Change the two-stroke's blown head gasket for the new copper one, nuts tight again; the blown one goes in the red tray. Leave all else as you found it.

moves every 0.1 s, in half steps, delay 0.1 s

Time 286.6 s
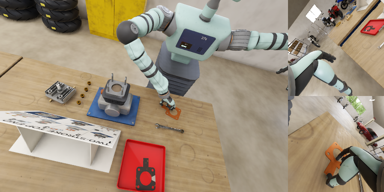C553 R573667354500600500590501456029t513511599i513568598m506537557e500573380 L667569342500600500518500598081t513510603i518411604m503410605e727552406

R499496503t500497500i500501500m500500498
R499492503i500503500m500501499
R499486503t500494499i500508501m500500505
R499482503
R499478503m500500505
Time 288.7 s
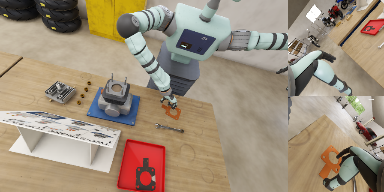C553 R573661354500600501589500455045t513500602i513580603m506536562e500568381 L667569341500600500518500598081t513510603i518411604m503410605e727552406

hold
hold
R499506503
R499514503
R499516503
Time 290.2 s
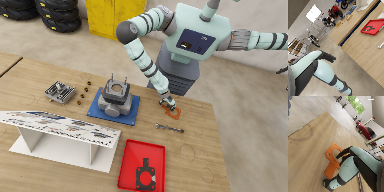C553 R573666354500600500589500454046t512499601i512579602m506536562e500574381 L667569342500600500518500598081t513510603i518411604m503410605e727552406

Rt502527497i502474497m500500497
hold
Rt502512498i502487497m500500497
Rt501511498i501488497
Rt501512497i502486497m500500497
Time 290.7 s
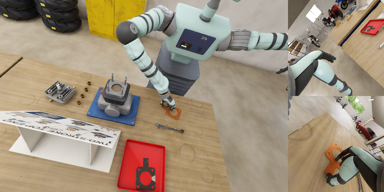C553 R573666354500600500589500455027t513513601i513568601m506537558e500573381 L667569342500600500518500598081t513510603i518411604m503410605e727552406

Rt501515496i502481496
Rt502517495i503476494m500500497
R501504502t502518494i503475493
R501502502m500500498
R499498503t501518493m500501498
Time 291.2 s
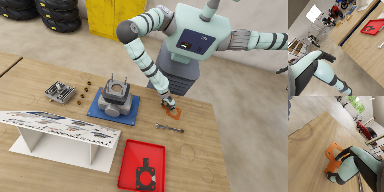C553 R573666354499600501589501454025t514515602i514569602m506537555e500573380 L667569342500600500518500598081t513510603i518411604m503410605e727552406

R499492503i501475492
R499484503
R499478503497500499500
R500472504
R499466503
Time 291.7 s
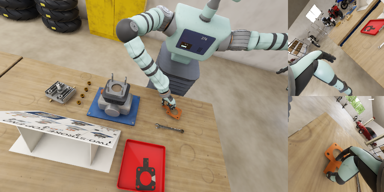C553 R573663354500600500589500454025t514515602i512569601m506538553e499571381 L667569341500600500518500598081t513510603i518411604m503410605e727552406

R500462500
R501462502
R499474503
hold
hold
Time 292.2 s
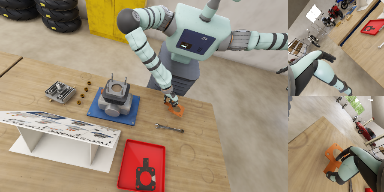C553 R573655354500600500589500455025t514515602i512569601m506538553e500563382 L667569341500600500518500598081t513510603i518411604m503410605e727552406

hold
R499488503500504500500
R500476504500508500500t499519493i504475493
R500458504500514500500
R499440503499520498500
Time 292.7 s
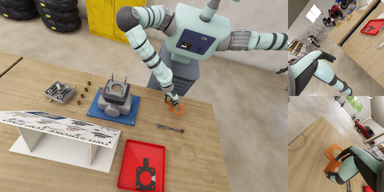C553 R573652354500600500587500450025t514515602i513569601m506538553e499561383 L667569341500600500518500598081t513510603i518411604m503410605e727552406

R499422503499526498500
R499408503500532500500
R496402502500536500500e501432532
R492400501500536500500e499434538
R481402502500538500500e494440546
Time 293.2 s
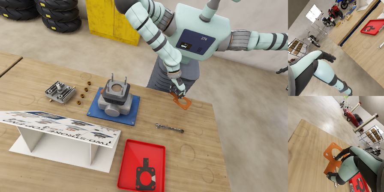C553 R572625354500600500566500425025t512516602i515569602m506538553e495545393 L667569341500600500518500598081t513510603i518411604m503410605e727553406

R469408503500540500500
R453418503500542500500
R442428502500542500500
R430440500500540500500
R424450501500538500500
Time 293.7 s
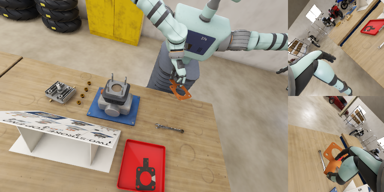C553 R560606354500600499536499407025t512516602i515569602m506538553e491535407 L667569342500600500518500598081t513510603i518411604m503410605e727553406

R419458500501538502500t502519493
R415462500501538502500
R415464500500536500500e478504554
R418466501501536502500
R428468501501532502500t503519492
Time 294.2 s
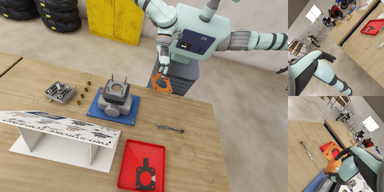C553 R538595354501600500501500400025t512516602i515569602m506538553e482535424 L667569341500600500518500598081t513510603i518411604m503410605e727553406

R439474501501526502500
R456482500499518503500
R474488501499512503500
R489492500
R496496502
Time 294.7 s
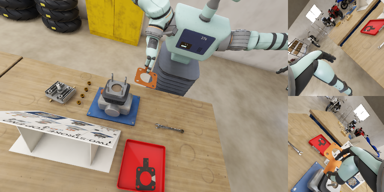C553 R526591353500600500482500402025t514516602i515569602m506538553e479538431 L666569341500600500518500598081t513510603i518411604m503410605e727552406

hold
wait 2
B499492501
B496479503
B493465504
B492454505
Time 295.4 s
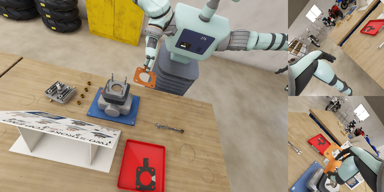C553 R524590354499600500483500402025t514516602i515569602m506538553e475538432 L665570342499600501518500598081t513510603i518411604m503410605e723552408

B491447506
B490444507
B490446507
B491453506
B493463504
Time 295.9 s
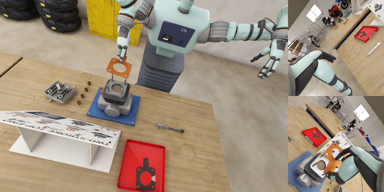C553 R496591363500600500485500401025t514516602i515569602m506538553e448538439 L637569355500600500515500599081t513510603i518411604m503410605e697552421

B496475502
hold
hold
hold
hold
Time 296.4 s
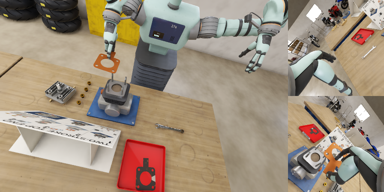C553 R486591366500600500486500401025t514516602i515569602m506538553e438537441 L628569359500600500515500599081t513510603i518411604m503410605e686553426

hold
hold
hold
hold
hold
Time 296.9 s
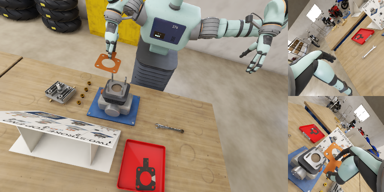C553 R487591366500600500486500401025t514516602i515569602m506538553e438538442 L628569359500600500515500599081t513510603i518411604m503410605e686552425

hold
R507506501499500498500
R513518499499500494500
R519530494500500491500
R526540491500500489500
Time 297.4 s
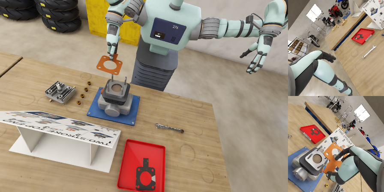C553 R489593365502600500486500401025t514516602i514569602m506538553e438538440 L629569359500600500515500599081t513510603i518411604m503410605e686552425

R529544492499502487500
R527540492499502487500
R520532496499500492500
R513524499499500494500
R505518502
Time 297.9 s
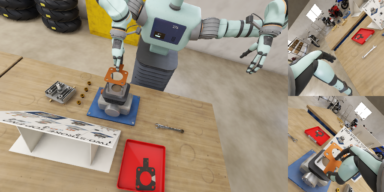C553 R496605362511599500485502401025t515516602i514569602m506538553e440539432 L629569359500600500515500599081t513510603i518411604m503410605e686552425

R501514502
R501506502
hold
hold
R497498503
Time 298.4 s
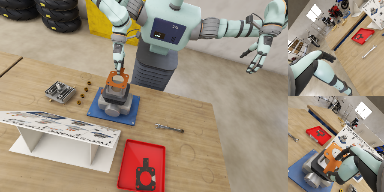C553 R497608362513599500485502401025t515516602i514569602m506538553e440541431 L629569359500600500515500599081t513510603i518411604m503410605e686552425

R495500504497498499500
R497502503
R499504503500500500500
R499504503
R500502500
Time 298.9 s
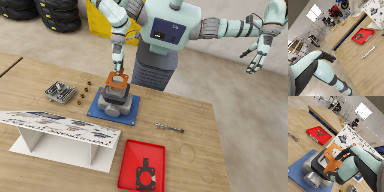C553 R496610362514599500485502401025t515516602i514569602m506538553e439542431 L628569359500600500515500599081t513510603i518411604m503410605e686552425

R501502502
R499502503
R499500503
hold
hold
R499500503
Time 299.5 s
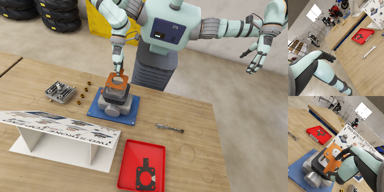C553 R496611362513599500485502401025t515516602i514569602m506538553e439542430 L628569359500600500515500599081t513510603i518411604m503410605e686552425

R499506503
R501510502
R501514502
R499516503
R499518503e504502489
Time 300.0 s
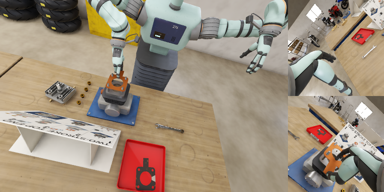C553 R497614362513599500485502401025t515516602i514569602m506538553e439543429 L629569359500600500515500599081t513510603i518411604m503410605e686552425

R499520503
R501520502
R501518502
R499516503
R499512503
